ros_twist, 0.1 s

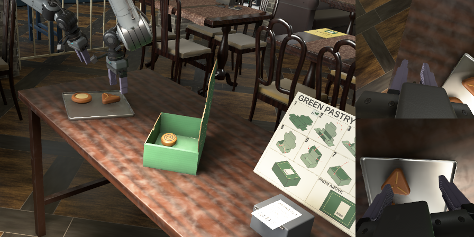R 340 -34 872, 12 -3 -99, -22 -97 0, 94. L 373 252 899, 45 0 -89, 0 -100 0, 28. Base. Camera -719 -1366 1545, 66 62 -43, 71 -70 9

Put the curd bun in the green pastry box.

right_twist: {linear: {x: -0.002, y: 0.207, z: -0.017}, angular: {x: 0.00, y: -0.01, z: 0.39}}
right_gripper: {position: 0.094}
left_twist: {linear: {x: 0.000, y: 0.000, z: 0.000}, angular: {x: 0.00, y: 0.00, z: 0.00}}
left_gripper: {position: 0.028}
cmd_vel: {linear: {x: 0.000, y: 0.000}, angular: {z: 0.00}}
